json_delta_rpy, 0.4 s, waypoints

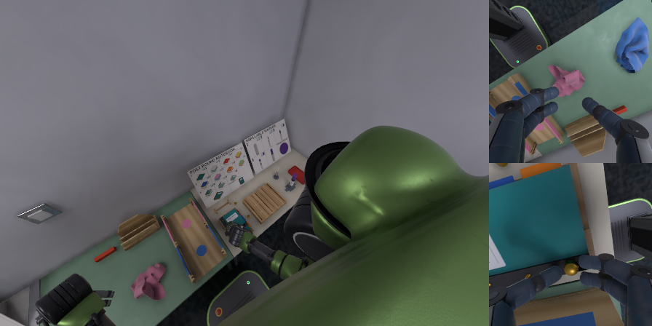R 350 -177 805, -1 0 -100, -99 16 1, 20, tips 0 -19 129, 12 18 131, -12 18 131. L 402 341 1085, 0 0 -100, 57 82 0, 32, tips 0 25 145, 12 -24 147, -12 -24 147. Base. Head -39 50. Camera 92 -48 1814, 50 -40 -77, -62 -78 0

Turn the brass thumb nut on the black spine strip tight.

{"right": {"position": {"x": 0.8, "y": -0.9, "z": -3.1}, "rotation": {"roll": -0.1, "pitch": -0.8, "yaw": 3.7}, "grip": 0.05, "thumb": {"thumb_x": 0.0, "thumb_y": 6.7, "thumb_z": 0.0}, "index": {"index_x": 0.0, "index_y": -8.3, "index_z": -0.6}, "middle": {"middle_x": 0.0, "middle_y": -7.7, "middle_z": 0.0}}, "left": {"position": {"x": 0.2, "y": 0.2, "z": -0.2}, "thumb": {"thumb_x": 0.0, "thumb_y": 0.1, "thumb_z": 0.0}, "index": {"index_x": 0.0, "index_y": 0.1, "index_z": 0.1}, "middle": {"middle_x": 0.0, "middle_y": 0.1, "middle_z": 0.1}}, "base": {"forward": 0.1, "left": 0.1, "turn_left": 0.0}}
